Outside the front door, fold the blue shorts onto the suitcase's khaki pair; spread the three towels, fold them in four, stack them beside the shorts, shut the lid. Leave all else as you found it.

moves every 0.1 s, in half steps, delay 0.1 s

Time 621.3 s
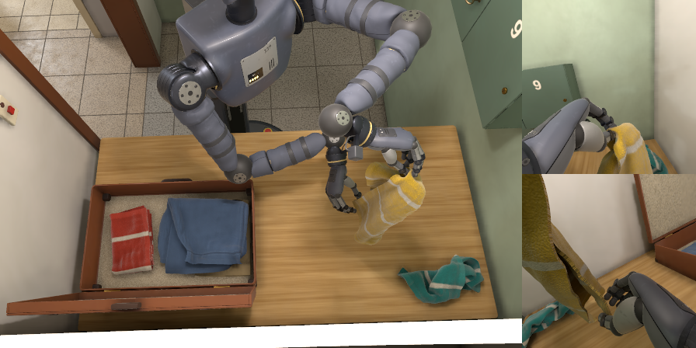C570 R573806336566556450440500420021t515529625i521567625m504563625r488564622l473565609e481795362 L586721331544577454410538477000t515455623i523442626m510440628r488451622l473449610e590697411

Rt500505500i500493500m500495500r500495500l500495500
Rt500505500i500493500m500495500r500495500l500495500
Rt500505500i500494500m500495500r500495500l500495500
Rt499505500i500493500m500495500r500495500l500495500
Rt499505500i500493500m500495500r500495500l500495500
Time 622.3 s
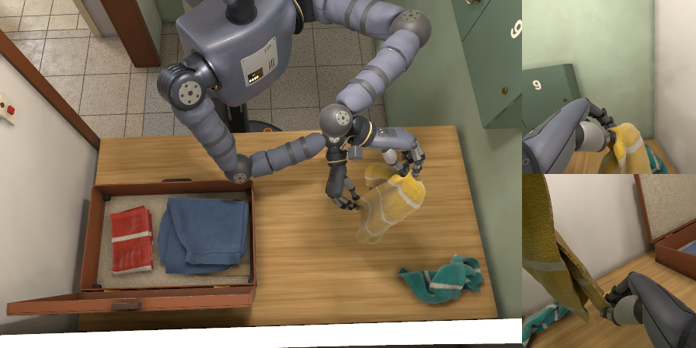C570 R573806336566556450440500420000t514538626i521553626m504551627r488549622l472550609e481795362 L586721331544577454410538477000t515455623i523442626m510440628r488451622l473449610e590697411

Rt507550469i497471485m502485491
hold
Rt508547471m503486492
hold
hold
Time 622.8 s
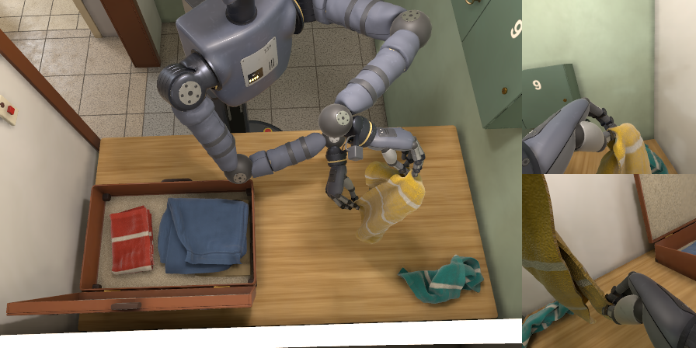C570 R573806336566556450440500420000t514542625i521553626m502550626r488547622l472549609e481795362 L586721331544577454410538477000t515455623i523442626m510440628r488451622l473449610e590697411

hold
hold
hold
hold
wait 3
R497496493499496502500 L505502503500502500500e504494508
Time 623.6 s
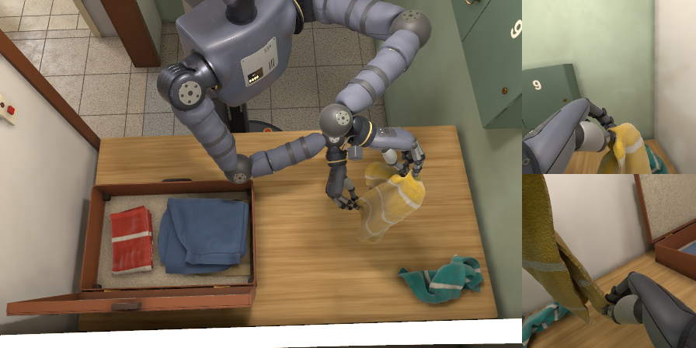C570 R573806336566556450440500420000t514543625i522553626m503550626r488547622l472549609e481795362 L586721331544577454410538477000t515455623i523442626m510440628r488451622l473449610e590697411

R496492488499492504500 L511506505502504501500e510490517
R496486481500486507500 L519510508503508499500e518492524
R495482475500482510500 L523514508504512501500e525504527
R493480471500480510500 L528516509504512501500e529508529
R493480471500480510500 L528516509504512501500
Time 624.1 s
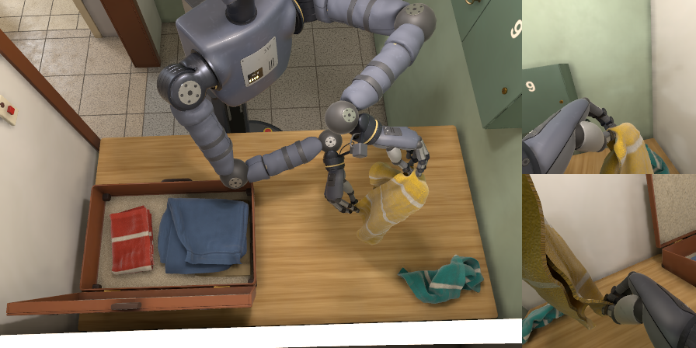C570 R572803332567560457448497415000t514543625i522553626m503550626r488547622l472549609e478794356 L590723332541578453409538484000t515455623i523442626m510440628r488451622l473449610e593696415

R493480471499482512500 L527516511504512501500
R493480474499482512500 L527516511506512502500
R493480474500480510500e477482458 L527516511507512500500
R495480472500480510500 L528516509506512499500
R493480471500480510500 L526516508504510501500
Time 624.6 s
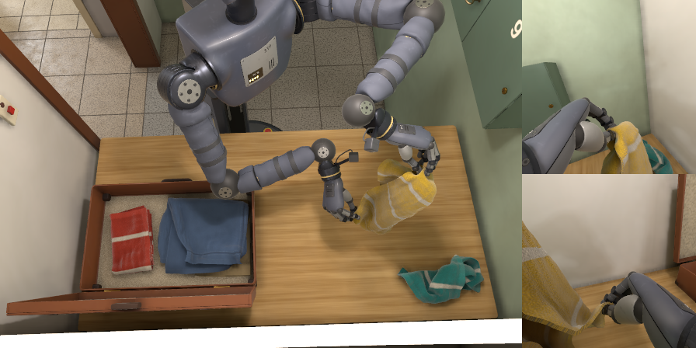C570 R570798325568567469465493407000t514543625i522553626m503550626r488547622l472549609e471790346 L597727334535581453408538496000t515455623i523442626m510440628r488451622l473449610e600698424

R495480472500480510500 L526514508504510501500
R495480472500480510500t508544472 L527514511504512501500
R493480474499482512500 L527516511504512501500
R493482474499482512500 L527516511506512499500e516504533
R495480472500480510500 L528516509506512499500e515504532
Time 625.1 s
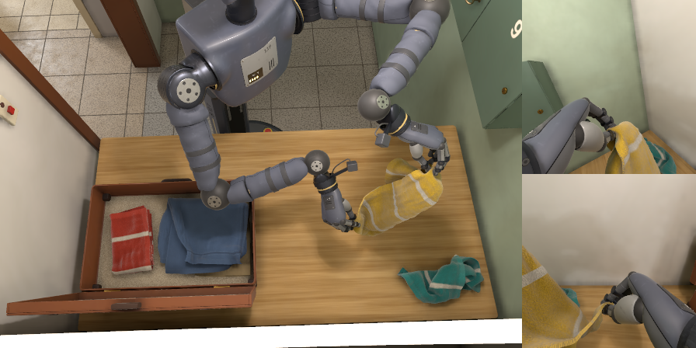C570 R569793318565574481483490402000t514543625i522553626m503550626r488547622l472549609e466785337 L604732337530583453408538507000t515455623i523442626m510440628r488451622l473449610e606701432

R495482472500480510500 L528516509504512501500e517508536
R496480473498482511500 L527520511504512501500
R497480476495482511500 L525526512506514499500
R499480480491482510500 L527530513508516498500
R499482480491484510500 L529530515508516498500
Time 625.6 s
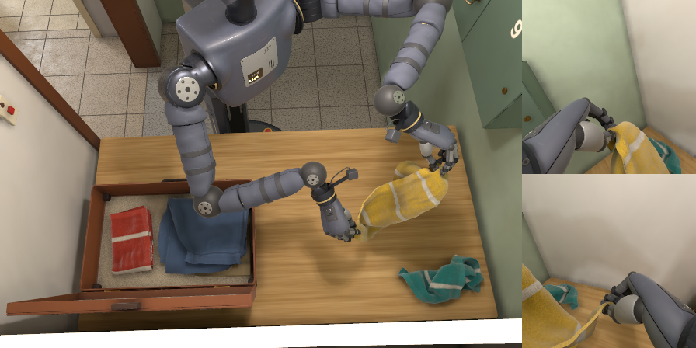C570 R568788311560580491502488401000t514544624i522553626m503550626r488547622l472549609e462778330 L611738339525585454410538520000t515455623i523442626m510440628r488451622l473449610e610704440

R500482478491484510500 L527530513507514497500
R500482478491484510500e492470476 L527532513508514496500
R501482481491482510500 L527532513509516497500
R502480479491482510500 L527532513508516498500
R502480479489484509500 L527532513508514498500e507508529
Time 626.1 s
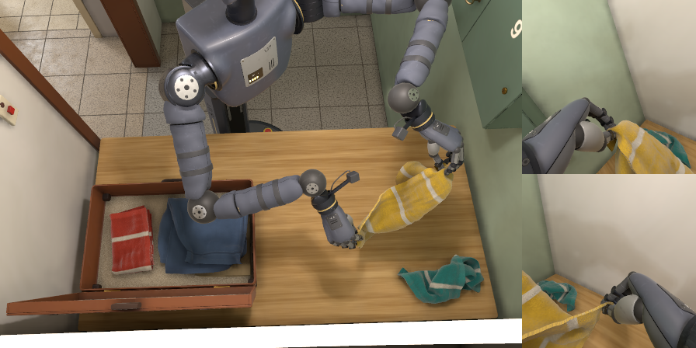C570 R567784306553585493519480404000t514544624i522553626m503551626r488547622l472549609e460771324 L619747343521588458415538536000t515455624i523442626m510440628r488451622l473449610e613709449

R501480481489484509500 L529532515507514497500e505506528
R499480480491482510500 L529530515507516497500
R499482480491482510500 L527532513508516498500
R499480480491484510500 L525532512508514498500
R500480478491484510500 L527532513507514497500
